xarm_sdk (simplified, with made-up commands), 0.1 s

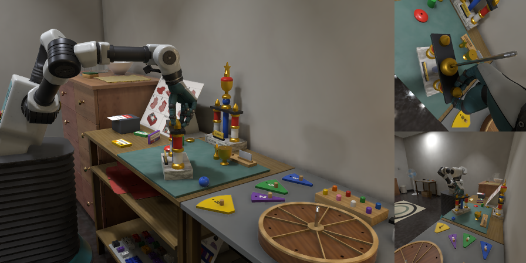R 497 -569 924, -26 -26 -93, 88 32 -34, 23, tips 15 27 125, 24 66 126, 6 66 125, -10 40 66, -21 39 60. Base. Camera 4 -1609 1210, 46 85 -27, 88 -48 0
arm.set_servo_cartesian([497.5, -569.1, 924.3, -159.9, 8.4, 113.2])
arm.set_gripper_position(208)
arm.move_thumb(15.0, 27.5, 124.5)
arm.move_index(24.0, 66.0, 126.0)
arm.move_middle(5.9, 65.9, 125.2)
arm.move_ring(-9.7, 40.1, 66.2)
arm.move_little(-21.4, 38.7, 59.8)
base.move(0.0, 0.0, 0.0)

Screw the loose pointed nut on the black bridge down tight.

arm.set_servo_cartesian([497.0, -569.4, 924.2, -159.7, 8.4, 113.0])
arm.set_gripper_position(146)
arm.move_thumb(15.0, 31.9, 124.5)
arm.move_index(24.0, 64.5, 125.0)
arm.move_middle(5.9, 61.0, 125.2)
arm.move_ring(-9.8, 40.0, 65.7)
arm.move_little(-21.2, 38.8, 59.9)
